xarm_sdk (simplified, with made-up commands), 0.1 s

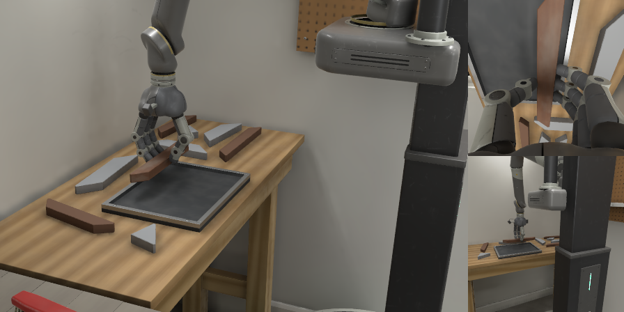R 537 98 80, 0 0 -100, 100 1 0, 29, tips 0 -27 175, 30 25 178, 0 25 178, -30 25 178. Camera -153 1428 639, 33 -87 -35, -93 -36 3
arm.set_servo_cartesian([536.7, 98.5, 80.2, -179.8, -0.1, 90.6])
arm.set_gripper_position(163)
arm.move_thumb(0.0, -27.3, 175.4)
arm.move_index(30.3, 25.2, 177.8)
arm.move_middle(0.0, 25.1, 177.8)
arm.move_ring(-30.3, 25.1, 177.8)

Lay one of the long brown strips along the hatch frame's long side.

arm.set_servo_cartesian([553.6, 137.8, 70.6, -180.4, -0.1, 90.4])
arm.set_gripper_position(82)
arm.move_thumb(0.0, -11.0, 169.4)
arm.move_index(30.3, 16.1, 175.1)
arm.move_middle(0.0, 16.0, 175.1)
arm.move_ring(-30.3, 16.0, 175.1)
